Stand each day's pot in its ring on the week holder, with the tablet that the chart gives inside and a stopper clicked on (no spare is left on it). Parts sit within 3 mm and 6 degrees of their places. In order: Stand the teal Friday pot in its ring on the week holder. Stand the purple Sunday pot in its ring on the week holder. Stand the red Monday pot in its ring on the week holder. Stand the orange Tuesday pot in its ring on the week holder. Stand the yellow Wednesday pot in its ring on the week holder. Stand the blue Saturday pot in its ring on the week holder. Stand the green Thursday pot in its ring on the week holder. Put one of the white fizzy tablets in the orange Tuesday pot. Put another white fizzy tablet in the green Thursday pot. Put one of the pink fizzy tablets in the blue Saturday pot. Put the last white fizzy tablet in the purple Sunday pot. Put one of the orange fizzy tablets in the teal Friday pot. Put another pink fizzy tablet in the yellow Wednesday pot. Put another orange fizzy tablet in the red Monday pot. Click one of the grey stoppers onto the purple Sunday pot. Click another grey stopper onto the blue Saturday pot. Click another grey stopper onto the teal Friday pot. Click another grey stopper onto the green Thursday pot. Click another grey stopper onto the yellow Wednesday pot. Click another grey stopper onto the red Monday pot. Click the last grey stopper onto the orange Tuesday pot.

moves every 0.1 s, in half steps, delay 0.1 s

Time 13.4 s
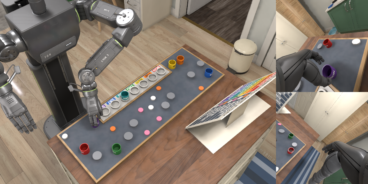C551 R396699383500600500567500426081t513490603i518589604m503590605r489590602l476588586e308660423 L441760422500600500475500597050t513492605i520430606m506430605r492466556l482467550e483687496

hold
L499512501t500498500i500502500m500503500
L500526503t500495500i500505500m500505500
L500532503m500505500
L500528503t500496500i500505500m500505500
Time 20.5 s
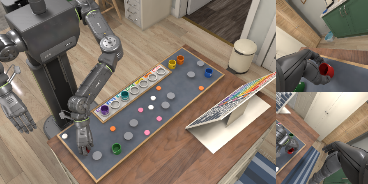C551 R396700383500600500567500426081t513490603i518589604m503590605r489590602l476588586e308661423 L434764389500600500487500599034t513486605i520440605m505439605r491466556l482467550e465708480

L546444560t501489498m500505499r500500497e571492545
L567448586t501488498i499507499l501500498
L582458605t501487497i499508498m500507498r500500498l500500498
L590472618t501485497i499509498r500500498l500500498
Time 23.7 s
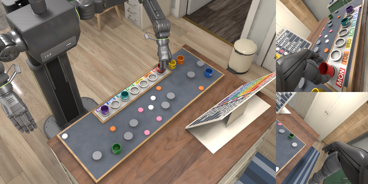C551 R396699383500600500567500426081t513490603i518589604m503590605r489590602l476588586e308661423 L521759500500600500486500599031t513483604i520440605m505440605r492464547l482465543e490702590

hold
L496498499
hold
L496498499
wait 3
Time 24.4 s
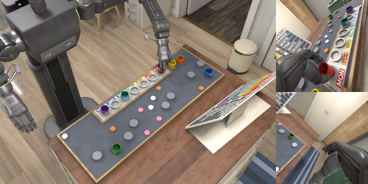C551 R396699383500600500567500426081t513490603i518589604m503590605r489590602l476588586e308661423 L520759499500600500486500599031t513483604i520440605m505440605r492464547l482465543e490702590

L497500500500500497500
L497502500500500494500
L497508500
L499512501498500496500
L500516500
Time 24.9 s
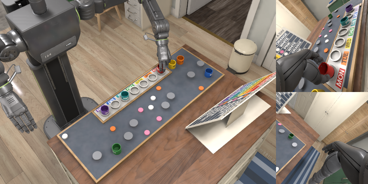C551 R396699383500600500567500426081t513490603i518589604m503590605r489590602l476588586e308661423 L520760499502600500487500599031t513483604i520440605m505440605r492464547l482465543e490702590

L499518501t500483496m500508497
L499514501
hold
hold
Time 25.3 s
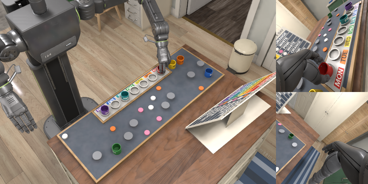C551 R396699383500600500567500426081t513490603i518589604m503590605r489590602l476588586e308661423 L520763499503600499487501599031t513483604i520440605m505440605r492464547l482465543e490703590

hold
hold
L497500500t501492499i500504499m500504499
L497502500t501500500i500501500m500501500
L499500501t500501500i500499500m500499500
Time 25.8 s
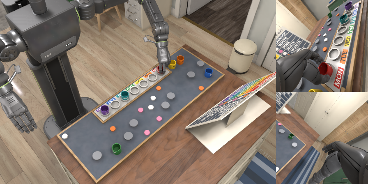C551 R396699383500600500567500426081t513490603i518589604m503590605r489590602l476588586e308661423 L520763499503600499487501599033t513485604i520439605m505439605r492464547l482465543e490703590

L499498501t500501500i500498500m500498500
L499496501t500501500i500497500m500498500
L499490501t500502500i500497500m500497500
L499478501t500507500i500492500m500492500r500500502l500501503
L504464504500498500500t500506500r500501503
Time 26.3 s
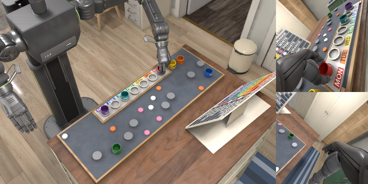C551 R396699383500600500567500426081t513490603i518589604m503590605r489590602l476588586e308661423 L520762499503600499487501599039t513487604i520435605m505436605r492464547l482465543e490703590

L523458519500486500500r500502504l501502505
L548460537500474503500t500501500r500501505l500500503
L575474554500464503500l500500502
L591492567500458503500r500500503l500500501
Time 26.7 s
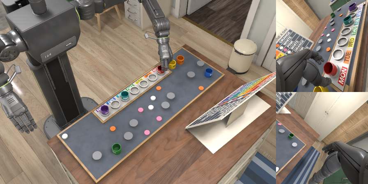C551 R396699383500600500567500426081t513490603i518589604m503590605r489590602l476588586e308661423 L525757502502600500479501598050t513492604i520429605m505430605r492466553l482466548e488702592

L600504572500456503500l501501502
L597514572500458503500
L585518564501470501500r500500501
L568520553501482499500
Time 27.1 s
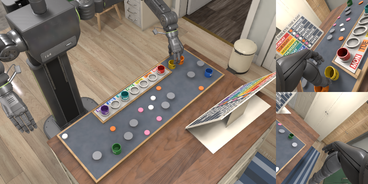C551 R396699383500600500567500426081t513490603i518589604m503590605r489590602l476588586e308661423 L540757513500600500457500590050t513492604i520429605m505430605r492466555l482467550e487701593

L542514534
hold
hold
L500500503
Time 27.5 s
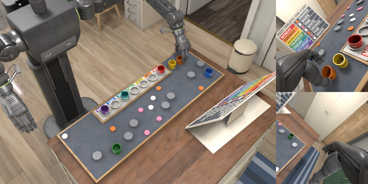C551 R396699383500600500567500426081t513490603i518589604m503590605r489590602l476588586e308661423 L547760519500600500452500588050t513492604i520429605m505430605r492466555l482467550e488702593

L499498501500500500500
hold
hold
L499514499t500497500i500503500m500503500
L499528499t500495500i500505500m500505500
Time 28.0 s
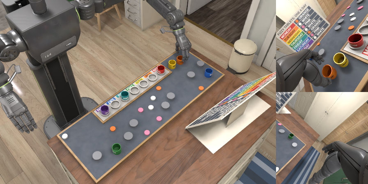C551 R396699383500600500567500426081t513490603i518589604m503590605r489590602l476588586e308661423 L547760519500600500452500588050t513492604i520429605m505430605r492466555l482467550e488702593

L499532499t500495500
L500526500t500495500i500505500m500505500
L499516501t500496500i500505500m500505500
Lt500496500i500505500m500505500
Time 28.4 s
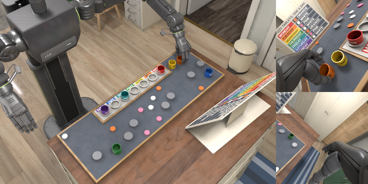C551 R396699383500600500567500426081t513490603i518589604m503590605r489590602l476588586e308661423 L547764519500600500452500588038t513486605i520436605m505436605r492466555l482467550e488702592

Lt500496500i500506500m500505500
L497498500t500501500i500503500m500499500
L497482500t500493499i499503499m500502499
L496462499t501486497i499505498m500505498r500500498l500500498
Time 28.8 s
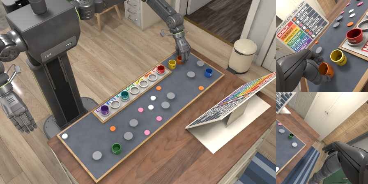C551 R396699383500600500567500426081t513490603i518589604m503590605r489590602l476588586e308661423 L547765519500600500452500588035t513486605i520439606m505438605r492466555l482467550e488702592

L490434493t501483496i499506498m500507498
L478410485i499507499r500500497l501500498
L457396470i499509499m500508498l501500498
L439392456t502484497i499510498m500509498r500500498
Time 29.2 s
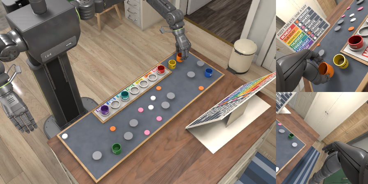C551 R396699383500600500567500426081t513490603i518589604m503590605r489590602l476588586e308661423 L546755517500600500452500588032t513483604i520439605m505439605r492466553l483467548e487701594

L418408441t502483497r500500498l500500498
L402430429t502483496r500500498l500500498
L392462420t501482496r500500498
L386492417r499500498l500499498
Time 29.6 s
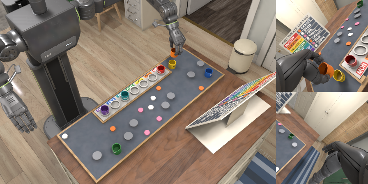C551 R396699383500600500567500426081t513490603i518589604m503590605r489590602l476588586e308661423 L533741508501600500452500588031t513483604i520440605m506440605r492466550l483467545e487700593

L387524418
L393550424
L412572436r500499499l500499499
L431584451
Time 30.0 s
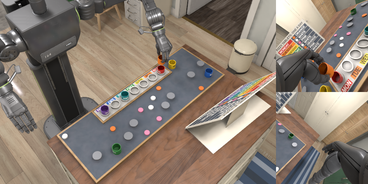C551 R396699383500600500567500426081t513490603i518589604m503590605r489590602l476588586e308661423 L516745495501600501452500588031t512483604i520440605m506440605r491466549l482466544e491702588

L455580469
L473568482
L486544495t502482495r500499499
hold
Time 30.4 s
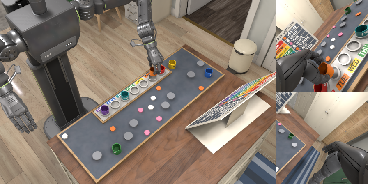C551 R396699383500600500567500426081t513490603i518589604m503590605r489590602l476588586e308661423 L510757489500600500452500588031t512483604i520440605m506440605r492465548l482465543e493705584

hold
hold
hold
L500500500
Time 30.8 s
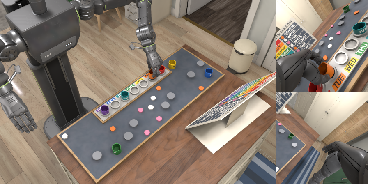C551 R396699383500600500567500426081t513490603i518589604m503590605r489590602l476588586e308661423 L509759489500600500452500588031t513483604i520440605m506439605r492465547l482465543e493705584

L500504500
L500508500
L499512501
L499516501
L499518501
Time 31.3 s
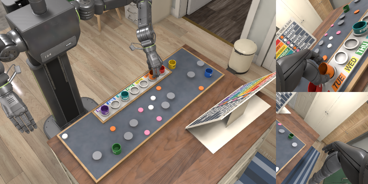C551 R396699383500600500567500426081t513490603i518589604m503590605r489590602l476588586e308661423 L509761489500600500452500588031t513483604i520440605m506439605r492465547l482465543e493705584

L499514501
hold
hold
hold
